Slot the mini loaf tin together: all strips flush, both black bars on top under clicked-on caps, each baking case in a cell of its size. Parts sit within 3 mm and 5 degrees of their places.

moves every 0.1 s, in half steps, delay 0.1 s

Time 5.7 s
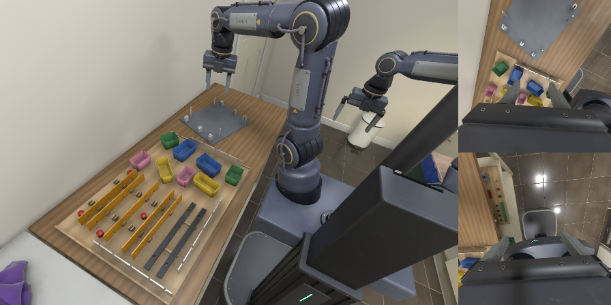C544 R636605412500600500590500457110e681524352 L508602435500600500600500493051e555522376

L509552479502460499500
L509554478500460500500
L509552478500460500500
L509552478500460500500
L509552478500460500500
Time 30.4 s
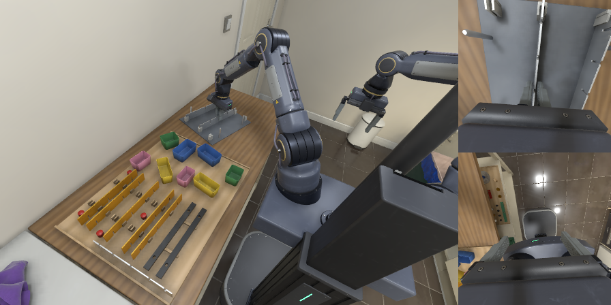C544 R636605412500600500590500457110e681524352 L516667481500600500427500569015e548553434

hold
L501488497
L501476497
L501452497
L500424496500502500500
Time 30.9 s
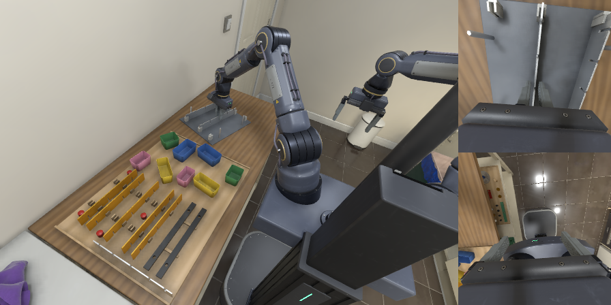C544 R636605412500600500590500457110e681524352 L516662481500600500427500569015e548551432

L493416477500508500500
L485434442500516500500
L475458411500522500500
L470482396500522500500
L468494392500522500500
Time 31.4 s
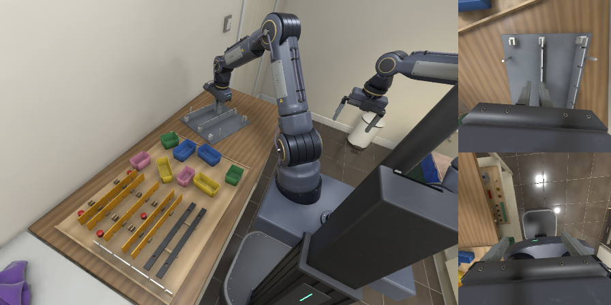C544 R636605412500600500590500457110e681524352 L512648468500600500436500577015e548540421

L469498390500522500500
L469498390500522500500
L469498390500520500500
L469498388498520501500
L470498392498520501500
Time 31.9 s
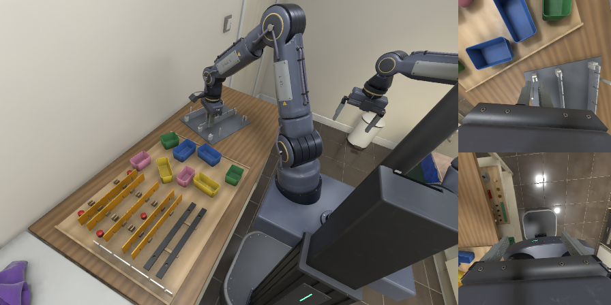C544 R636605412500600500590500457110e681524352 L503648437499600500454499589015e544532403

L469498388500522500500
L466498387500522500500
L467498389500522500500
L468500392500522500500
L469500390498522501500
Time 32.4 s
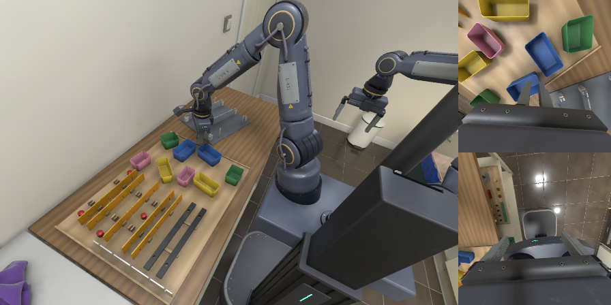C544 R636605412500600500590500457110e681524352 L495648409500600501472499596015e544529395

L469498390498522501500
L469498390499522498500
L469500388500522500500
L469500388500522500500
L469498394498522501500
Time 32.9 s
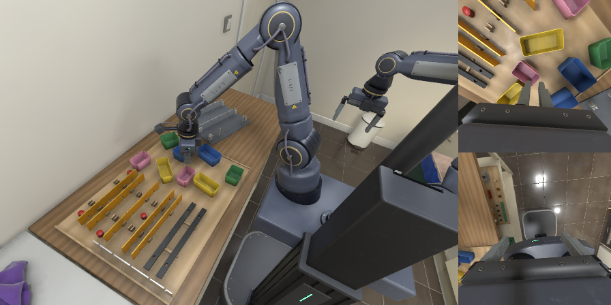C544 R636605412500600500590500457110e681524352 L487648383500600501489499599015e539531394

L470498392498522501500
L469498390500522500500
L469500390500522500500e448528475
L469500390500522500500
L470498392500522500500
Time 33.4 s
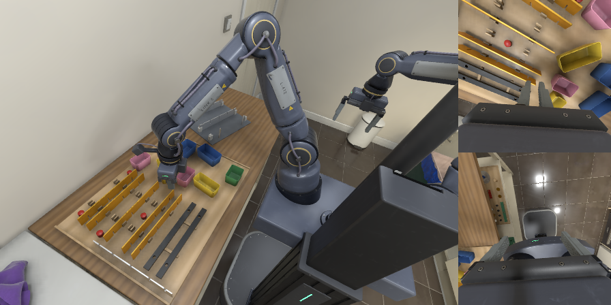C544 R636605412500600500590500457110e681524352 L479648354500600500508499600015e527538391

L470498392498522501500
L469500390499520503500e442548466
L469500390501520502500e436562473
L468498390500522500500e433574470
L468498392498522501500e440576460
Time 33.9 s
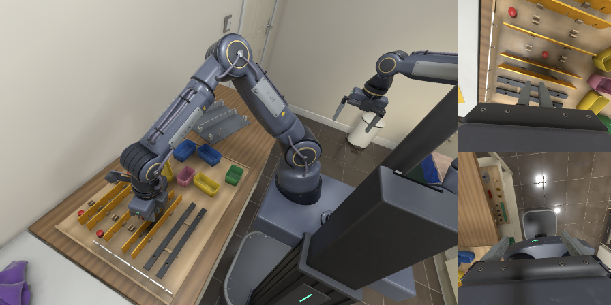C544 R636605412500600500590500457110e681524352 L470648323500600501529499596015e509553380

L471500393498520501500e449574449
L474500401500520500500e459570441
L477498417501516502500e469562445
L485498442499510503500e481544460
L493498469498506501500
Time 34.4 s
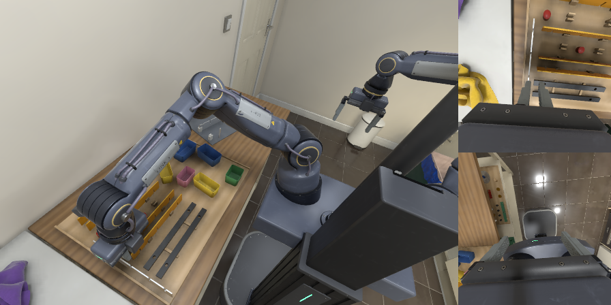C544 R636605412500600500590500457110e681524352 L463648300500600501544499590015e499570366

hold
hold
hold
hold
hold
L503498503
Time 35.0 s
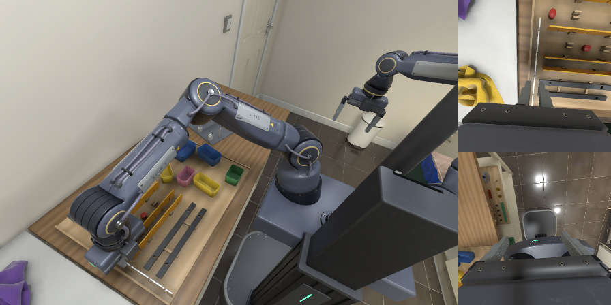C544 R636605412500600500590500457110e681524352 L463648298500600500545500589015e499571365

hold
hold
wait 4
L502510499
L500522500
L500540500
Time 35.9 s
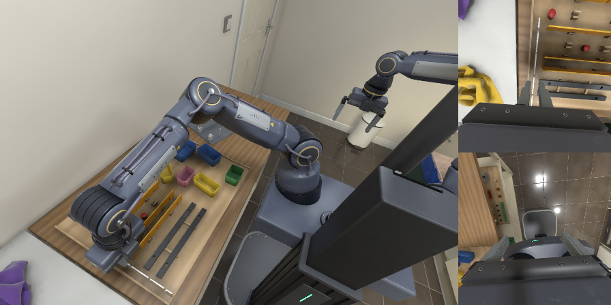C544 R636605412500600500590500457110e681524352 L463648299500600500545500589015e499571366

L499554498
L502560499
L500554500
L502538499
L502526499
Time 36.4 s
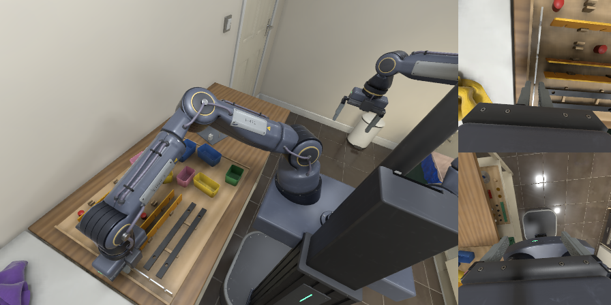C544 R636605412500600500590500457110e681524352 L462663299500600500545500590015e496578364

L502512499
hold
hold
L503498501501500502485
hold
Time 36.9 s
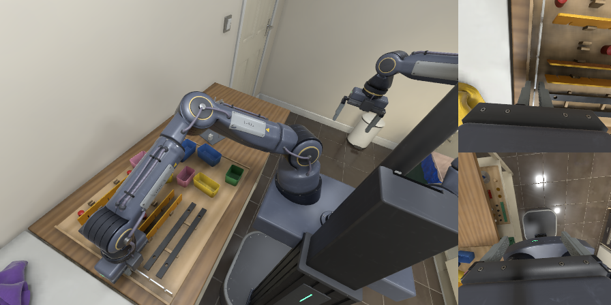C544 R636605412500600500590500457110e681524352 L462666299500600500545500589015e496579364

L502498499
hold
L502496499
L502484499
L502464499
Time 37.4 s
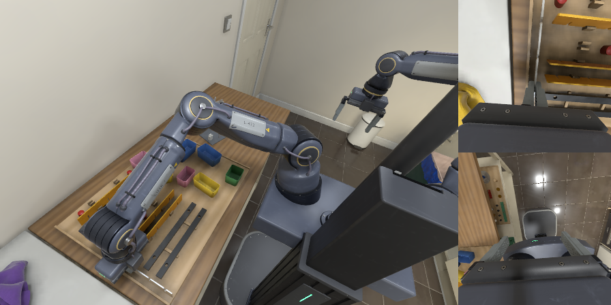C544 R636605412500600500590500457110e681524352 L462665299500600500545500589002e496579363

L502434499e508474510
L507412506500496500500
L516418537500488500500
L530440568500478500500
L539470592499476498500
